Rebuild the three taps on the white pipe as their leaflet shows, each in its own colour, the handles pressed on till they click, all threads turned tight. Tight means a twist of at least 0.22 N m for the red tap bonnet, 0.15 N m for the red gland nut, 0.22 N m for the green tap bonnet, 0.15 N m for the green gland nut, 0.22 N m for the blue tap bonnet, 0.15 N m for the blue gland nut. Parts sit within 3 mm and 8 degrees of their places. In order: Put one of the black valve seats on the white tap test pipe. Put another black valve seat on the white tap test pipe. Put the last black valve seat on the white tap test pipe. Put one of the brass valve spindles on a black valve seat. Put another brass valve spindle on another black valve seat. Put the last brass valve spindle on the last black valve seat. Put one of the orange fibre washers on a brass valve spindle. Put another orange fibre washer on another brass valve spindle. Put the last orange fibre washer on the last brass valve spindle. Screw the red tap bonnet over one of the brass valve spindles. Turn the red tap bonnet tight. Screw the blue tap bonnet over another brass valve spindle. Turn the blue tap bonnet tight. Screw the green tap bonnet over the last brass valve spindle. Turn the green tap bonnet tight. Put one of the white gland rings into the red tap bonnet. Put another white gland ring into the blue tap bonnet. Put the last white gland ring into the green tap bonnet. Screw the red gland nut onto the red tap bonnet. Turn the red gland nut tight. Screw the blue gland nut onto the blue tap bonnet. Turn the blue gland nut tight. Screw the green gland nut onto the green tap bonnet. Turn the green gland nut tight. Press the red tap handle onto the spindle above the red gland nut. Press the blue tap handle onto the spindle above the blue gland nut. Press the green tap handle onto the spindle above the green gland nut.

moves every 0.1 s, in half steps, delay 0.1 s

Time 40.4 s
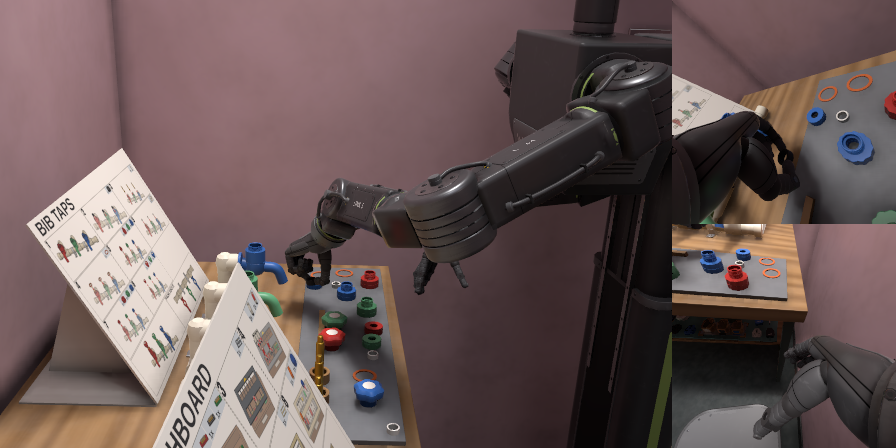C519 R560647582508584447412531536081t513490603i518589604m503590605r489590602l476588586e651587598 L494626539500600500575500434007t515475590i515448592m506463555r491465549l482466545e539566456

L476416421500466500500t500496498i501506497m500500499l500499499
L460420420500466500500t500495498r500499499l500499499
L442428424500466500500i501507497m500499498r500499499
L425440429500466500500t501494497i501508496e496460482
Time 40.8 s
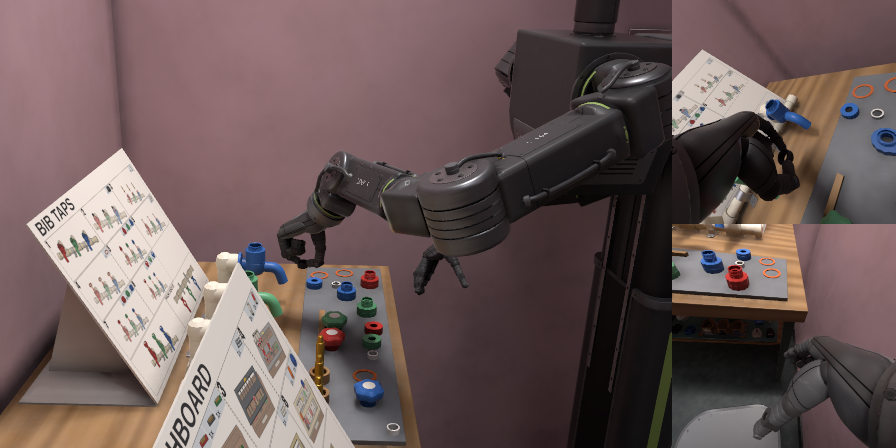C519 R560646582508584447412531536081t513490603i518589604m503590605r489590602l476588586e651587598 L490613527500600500586500450007t514475590i516448592m506463554r491464548l482465544e541561447

L416452437498466500500t500495498i500507497r500500499l500500499
L414468448498468500500t500497499i500505498
L422482458498472500500t500498499i501504498m500501501l501500500
L439496469500478500500t500497499i501505498r500500501l501500501
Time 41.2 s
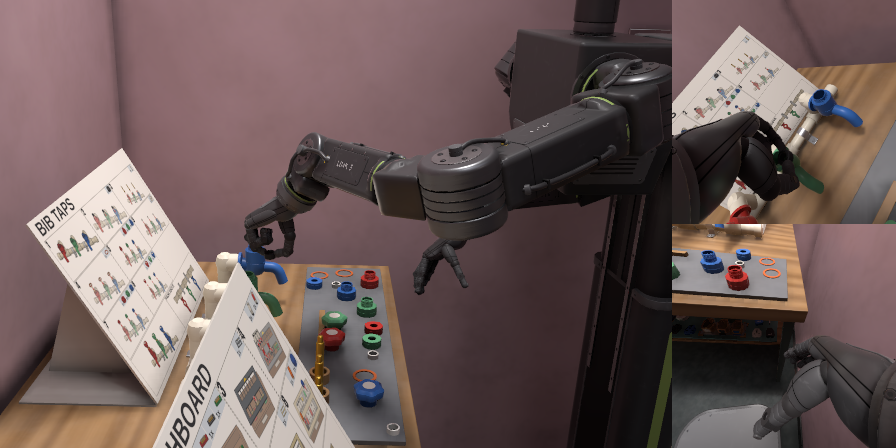C519 R560646582508584447412531536081t513490603i518589604m503590605r489590602l476588586e651587598 L478606517500600500593500465008t514475590i515448592m506462553r491464547l481465543e540555446

L457504480500484502500t500496498i501506497
L475506489r500499500
Lt500495498m500499499r500500499l500500499
hold
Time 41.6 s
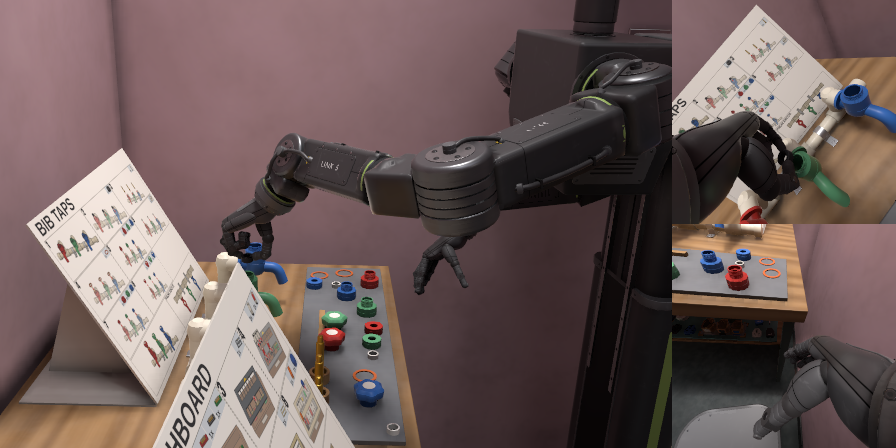C519 R560646582508584447412531536081t513490603i518589604m503590605r489590602l476588586e651587598 L469606513500600500597500475007t514475590i515448592m506463554r491464548l482465544e539555448

Lt500498499i501504498
Lm500500501r500500501l500500501
Lm500501502r500501502
L502504502l501501502
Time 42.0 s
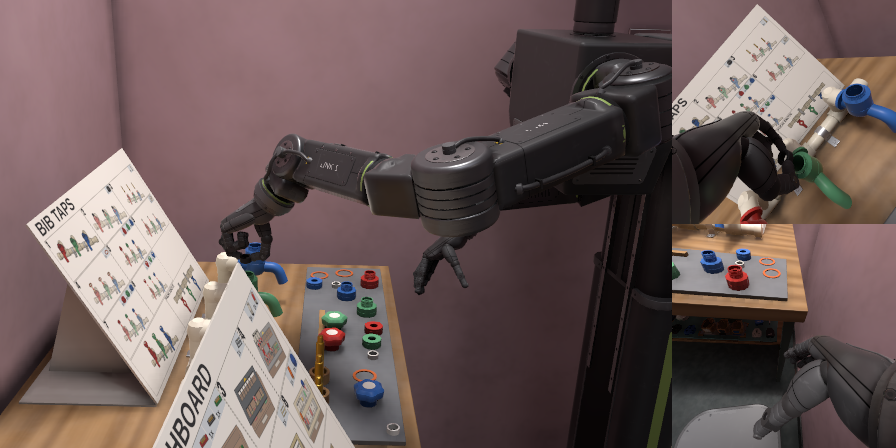C519 R560646582508584447412531536081t513490603i518589604m503590605r489590602l476588586e651587598 L469607513500600500597500475008t514475590i515448592m506462554r492464548l482465543e539555448

L502512502m500501502
L502520502
L500522500
L500522500
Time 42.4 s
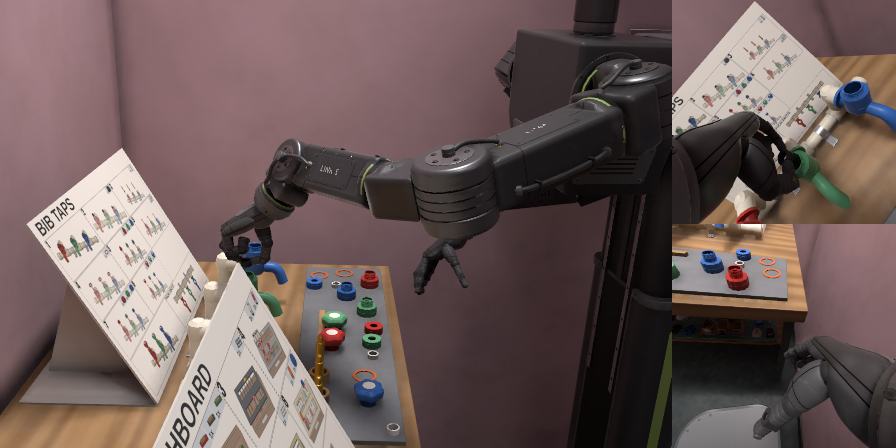C519 R560646582508584447412531536081t513490603i518589604m503590605r489590602l476588586e651587598 L469609513500600500597500475007t514475590i515448592m506463556r492465549l482466545e539556449

L502518500
L502512500t500497499i500505498m500499499
L500506500
Lr500499499l500499499
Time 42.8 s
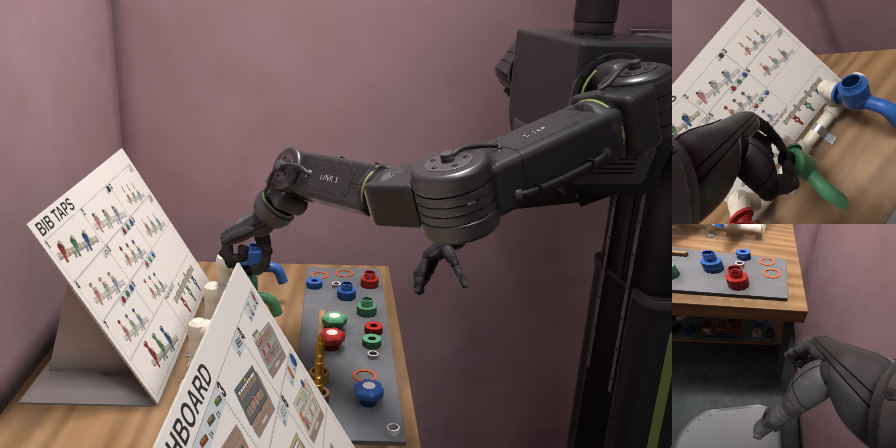C519 R560646582508584447412531536081t513490603i518589604m503590605r489590602l476588586e651587598 L469612513500600500597500475007t514476591i515448592m506463555r492465549l482466545e539558449

L502500502i501505497m500500499
hold
L504500501r500500499
hold
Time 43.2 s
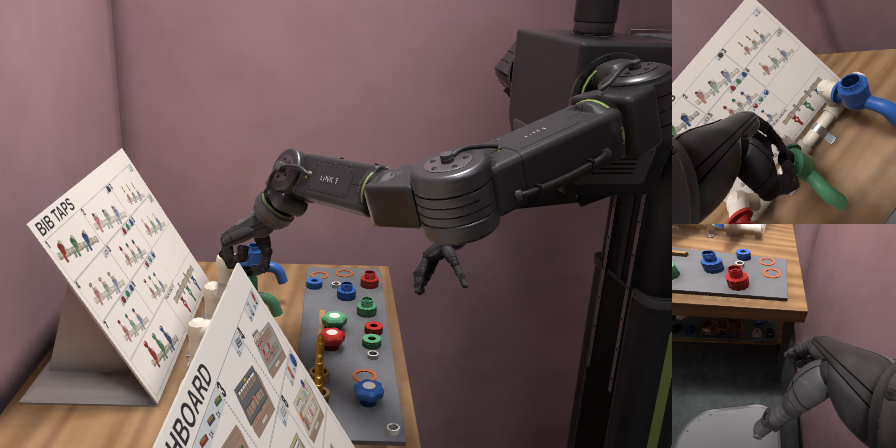C519 R560646582508584447412531536081t513490603i518589604m503590605r489590602l476588586e651587598 L469612513500600500597500475008t514476591i515448592m506463554r492464549l482465544e539558450

L504500497
hold
hold
L500498498
hold
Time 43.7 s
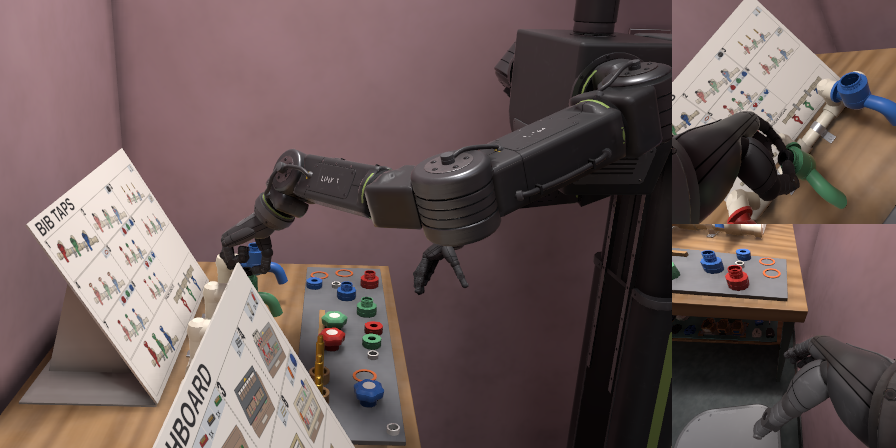C519 R560646582508584447412531536081t513490603i518589604m503590605r489590602l476588586e651587598 L469612513500600500597500475007t514476591i515448592m506463554r492464548l482465544e539558449

L498500500
L500500502
hold
hold
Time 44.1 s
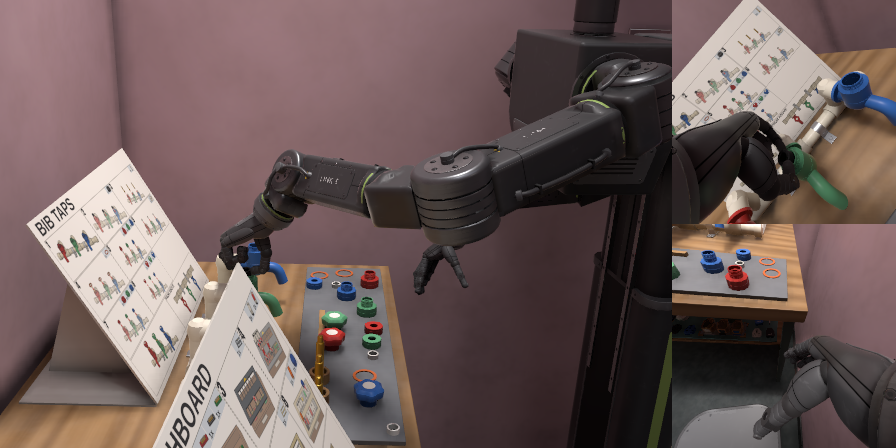C519 R560646582508584447412531536081t513490603i518589604m503590605r489590602l476588586e651587598 L468612513500600500597500475008t514476591i515449592m506463554r492464548l482465544e539558449

Lt500498499i500503499
Lt500501500i500501500
Li500499500
Lt500502500i500498500
Lt500502500i500497500
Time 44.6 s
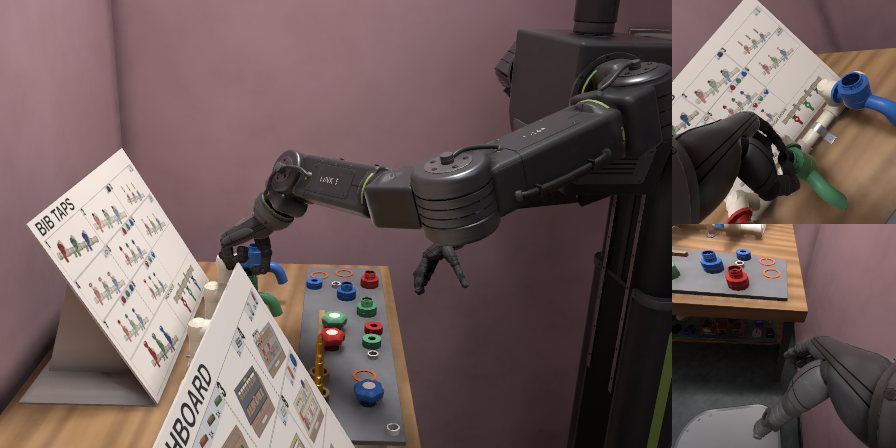C519 R560646582508584447412531536081t513490603i518589604m503590605r489590602l476588586e651587598 L468612513500600500597500475009t514477591i515448592m506463554r492464548l482465544e539558450

Lt500503500i500497500
Lt499504500i499494500m500501503r500501502l500500501
Lt500502500m500500505r500501504l500500503
L504492499m500500505r500501503l500501503
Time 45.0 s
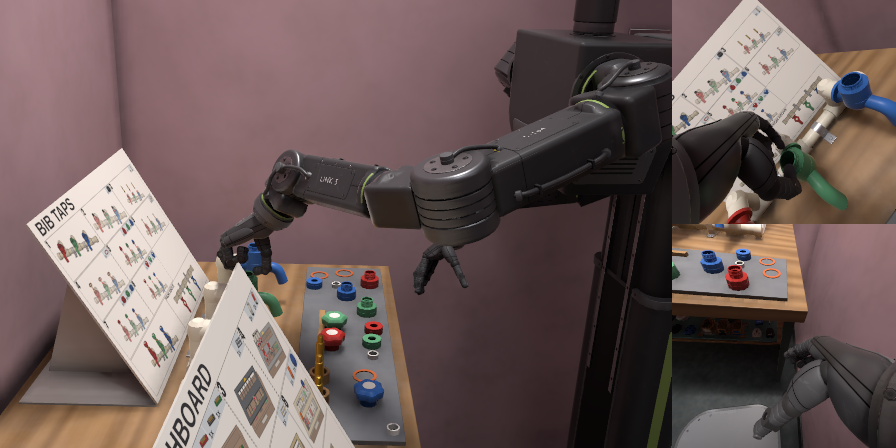C519 R560646582508584447412531536081t513490603i518589604m503590605r489590602l476588586e651587598 L468612513500600500597500475015t514481591i514443592m506463556r492465549l482465544e539558450

L504480499m500500505l500500503
L502462500r500500502l501502503
L502446502e493466493
L502444502l500501502e493466493
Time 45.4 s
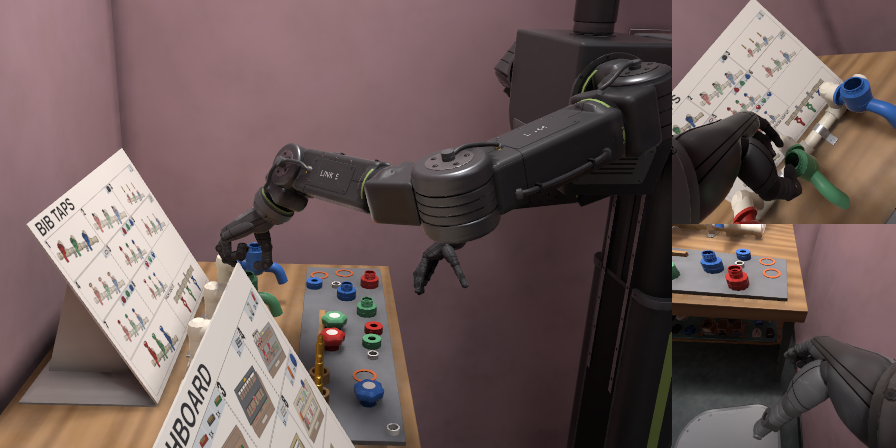C519 R560646582508584447412531536081t513490603i518589604m503590605r489590602l476588586e651587598 L468609513500600500597500475016t514481591i514441592m506463561r492466552l482467548e539557449

L502452502m500500501r500500502
L502466502l500500501
hold
Lr500500501
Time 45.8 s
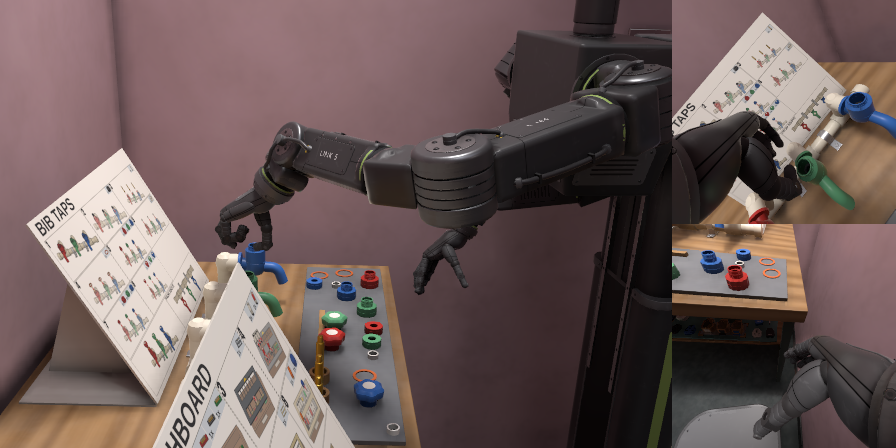C519 R560646582508584447412531536081t513490603i518589604m503590605r489590602l476588586e651587598 L469602513500600500597500475016t514481591i514441592m506463562r492466554l482467550e538553448

hold
L502498500
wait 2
Lt500502503i500496504m499500503
Lt500510510i501487511m499496519
Lt501521513i502477512m499476537
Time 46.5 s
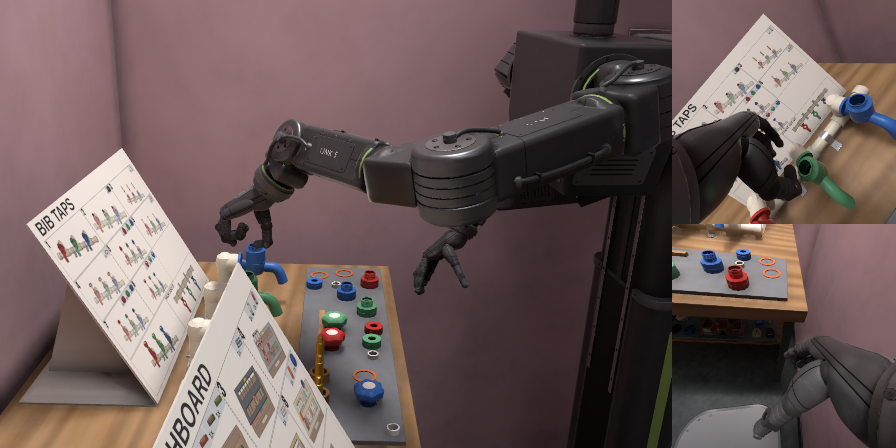C519 R560646582508584447412531536081t513490603i518589604m503590605r489590602l476588586e651587598 L469601513500600500597500475017t514481591i514440593m505464563r492466555l482467550e538552448

Lt501525509i504477507m499456537
Lt500519503i504487502m500456523
Lt498510500i504496501m502467507
Lt498505499i503497500m501484501
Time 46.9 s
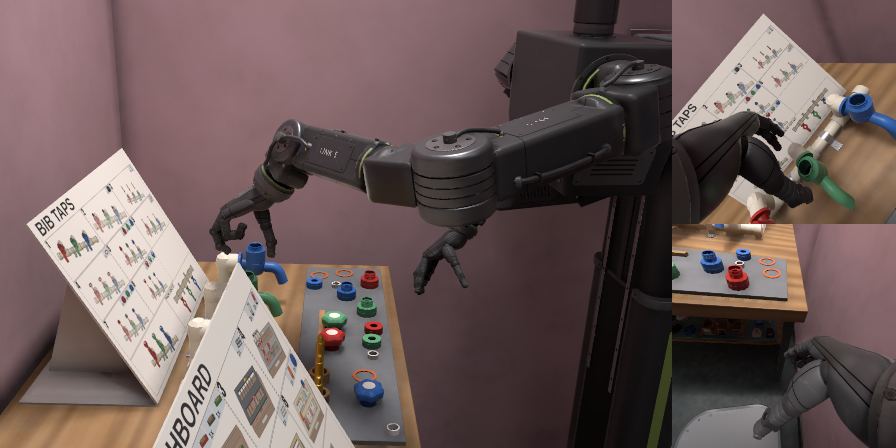C519 R560646582508584447412531536081t513490603i518589604m503590605r489590602l476588586e651587598 L469601513500600500597500475073t515506604i517414604m504427605r492466555l482467550e538552448

hold
hold
L504498497t500499500i500501500
L509496484t500489502i500506501m500506500
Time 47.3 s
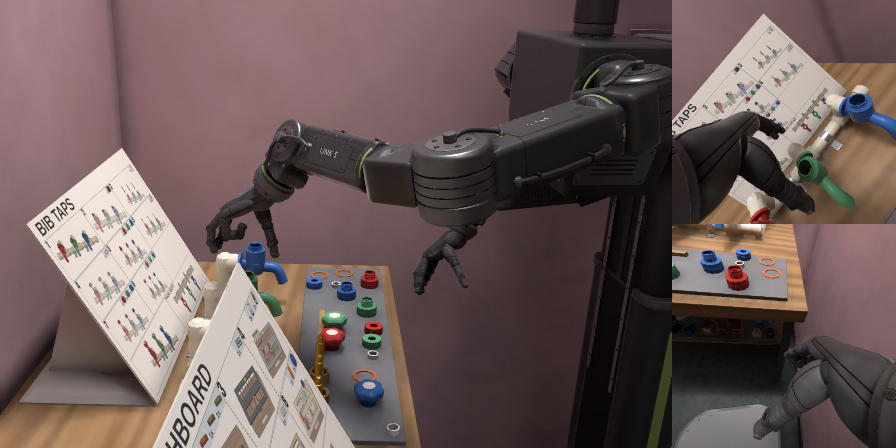C519 R560646582508584447412531536081t513490603i518589604m503590605r489590602l476588586e651587598 L469601513500600500597500475080t513510603i520411605m505411606r492466555l482467550e538552448

L518494466t500484502i500511501m500511500
L532496435t500485501i500513501m500511500
L547500407t500489500i500511500m500511500
L557506385t500491500i500510500m500511500
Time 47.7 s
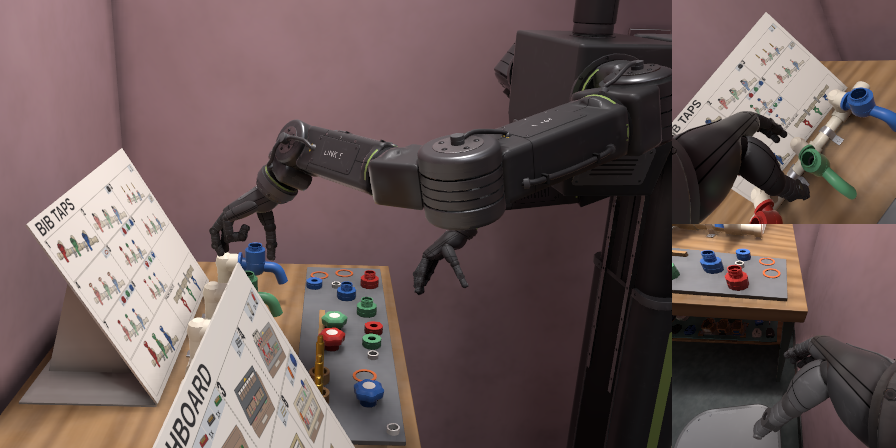C519 R560647582508584446412531536081t513490603i518589604m503590605r489590602l476588586e651587598 L471601509500600500597500475063t513497605i520422606m505420606r492466555l482467550e541552443

L562510373t500491500i500510500m500512500
L564514371i500511500m500512500e591486406
L564518369i500510500m501511500
L564522371t500497500m501506500
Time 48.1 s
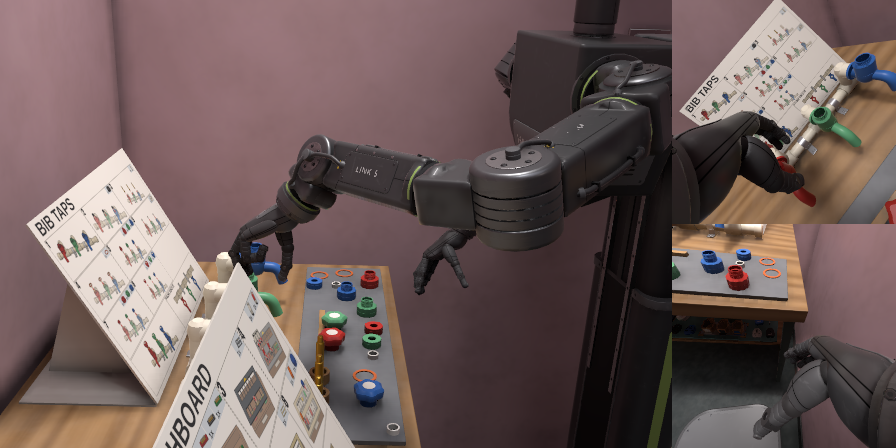C519 R560646582508584447412531536081t513490603i518589604m503590605r489590602l476588586e651587598 L480602489499600500597501475039t513486605i520435606m505434606r492466555l482467550e554551428

L564526371t500496500m500504500
L562530373t500496500
L561534378t500497499i500502499m500503499
L553536389t500498500i500500499m500501500
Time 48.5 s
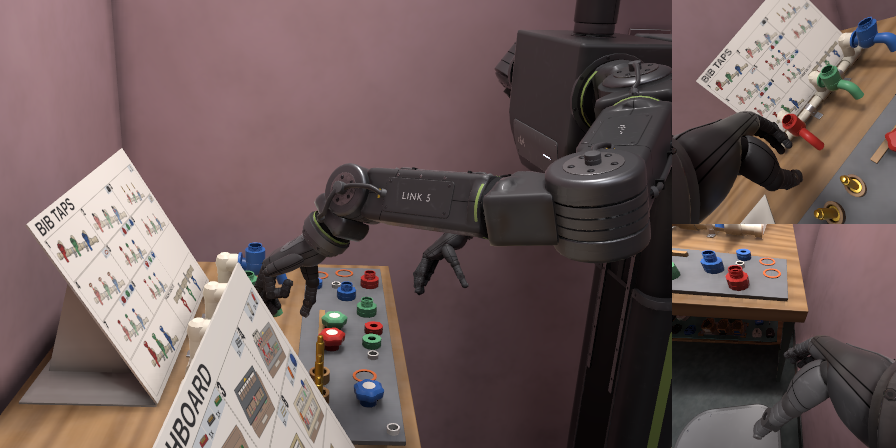C519 R560646582508584447412531536081t513490603i518589604m503590605r489590602l476588586e651587598 L490606468499600500597501475028t513482605i520441606m505441606r492466555l482467550e570549416

L547536407
L533532432i500499500m500499500
L524526455
L514516477
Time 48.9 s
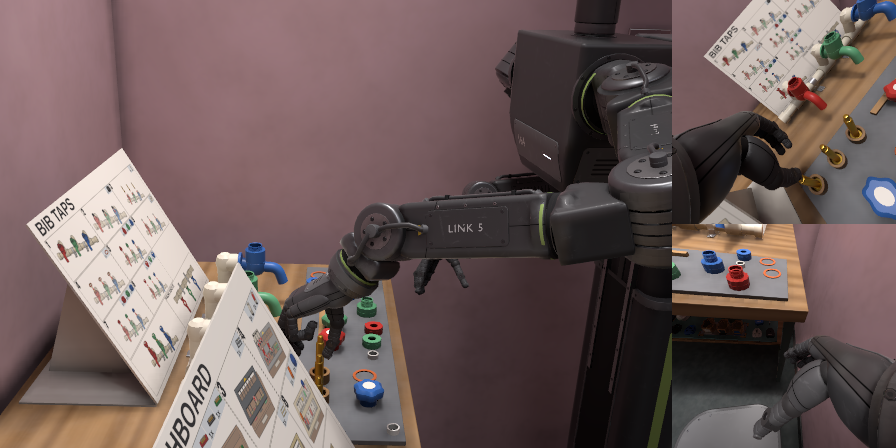C519 R560646582508584447412531536081t513490603i518589604m503590605r489590602l476588586e651587598 L498612452500600500597501475026t513480605i520442605m505442606r492466555l482467550e583548411

hold
hold
hold
L500498502
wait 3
L501498504
hold
L501498504
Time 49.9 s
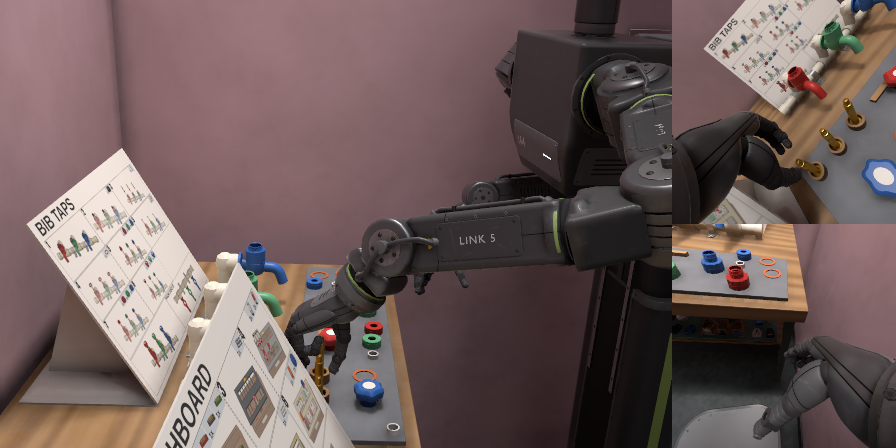C519 R560646582508584447412531536081t513490603i518589604m503590605r489590602l476588586e651587598 L499615449500600500597500475026t513480605i520442605m505441605r492466555l482467550e585547410

hold
hold
L500510502
L500524502
L500538502
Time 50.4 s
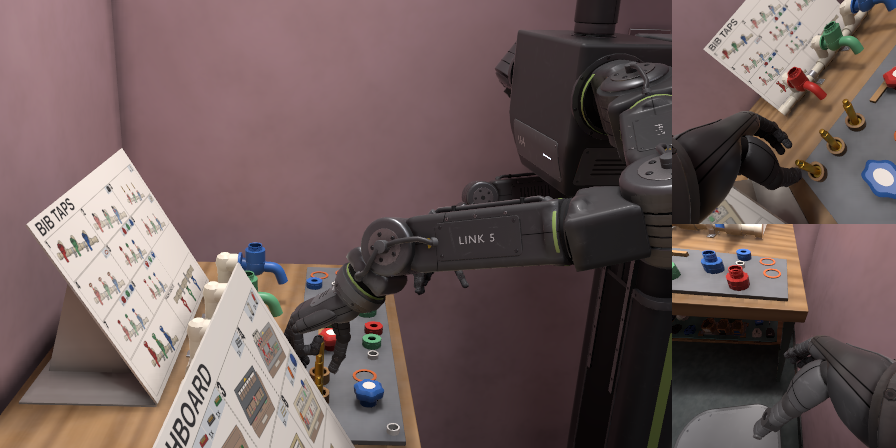C519 R560646582508584447412531536081t513490603i518589604m503590605r489590602l476588586e651587598 L499615449500600500597500475026t513480605i520442605m505441605r492466555l482467550e585548410

L500542502
L502538502
L502528502
L502518502
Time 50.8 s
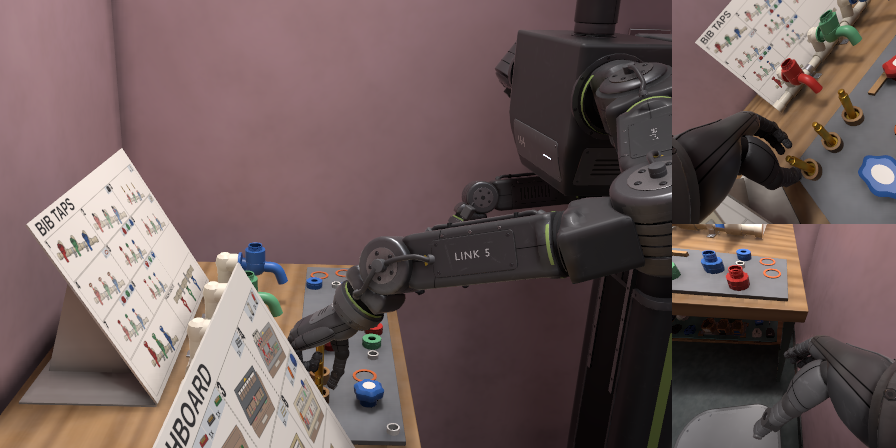C519 R560646582508584447412531536081t513490603i518589604m503590605r489590602l476588586e651587598 L499621449500600500597500475026t513480605i520442605m505441605r492466555l482467550e583550411

hold
hold
Lt500496499i500502500m500503500
Lt500493499i500504500m500505500
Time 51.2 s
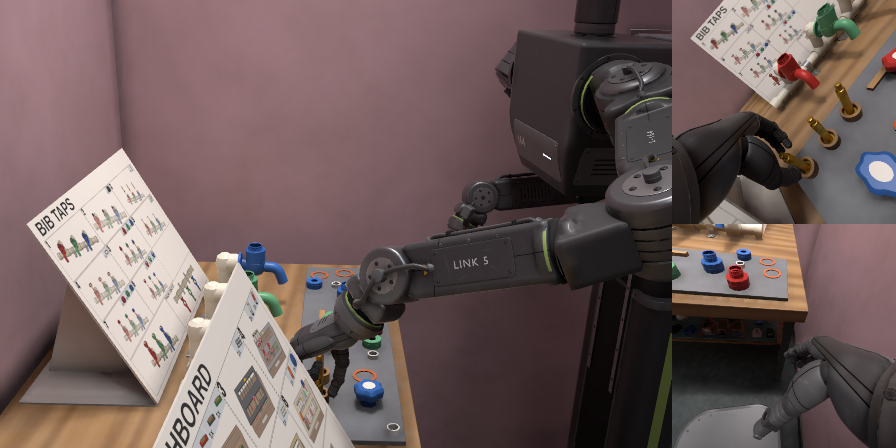C519 R560646582508584447412531536081t513490603i518589604m503590605r489590602l476588586e651587598 L499624449500600500597500475026t513480605i520442605m505441605r492466555l482467550e583551411

Lt500494500m500505500
Li500504500m500505500
Lt500497500i500504500m500505500
Lt500496500i500504500m500505500
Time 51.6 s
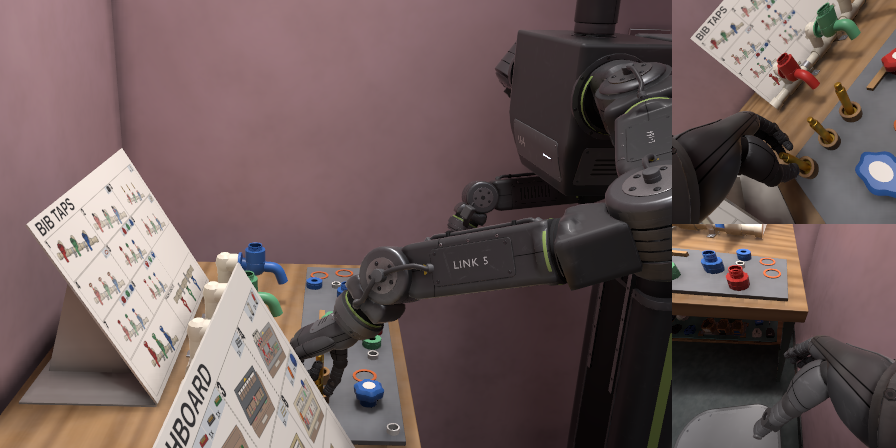C519 R560646582508584447412531536081t513490603i518589604m503590605r489590602l476588586e651587598 L499624449500600500597500475016t513474605i520445605m505447605r492466555l482467550e583551411

Lt499495500i500504500m500505500
Li500504500m500505500
Lt500495500i500504500m500505500
Lt500500499i500504500m500500499
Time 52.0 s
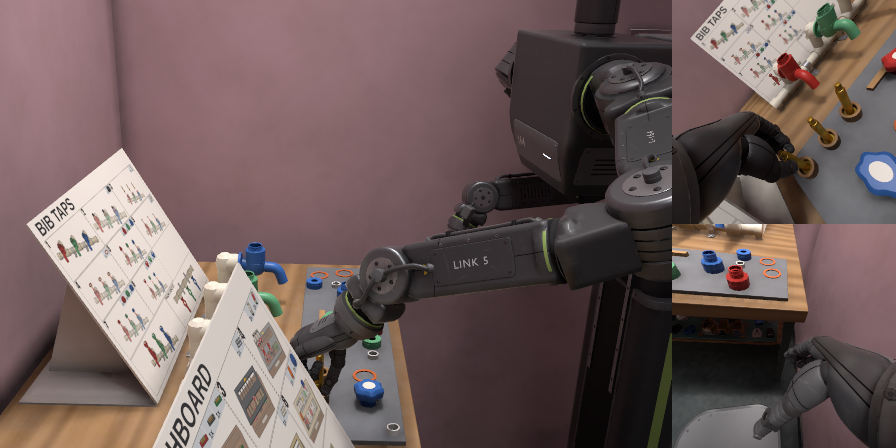C519 R560646582508584447412531536081t513490603i518589604m503590605r489590602l476588586e651587598 L499624449500600500597500475008t513471605i520450605m505451606r492466555l482467550e583551411

Lt500497499i500501500m500502499
Lt501492497i499502499m500504498l500500499
Lt501487496i499503498m500506498r500500497l500500498
Lt501489497m499505498l501500498
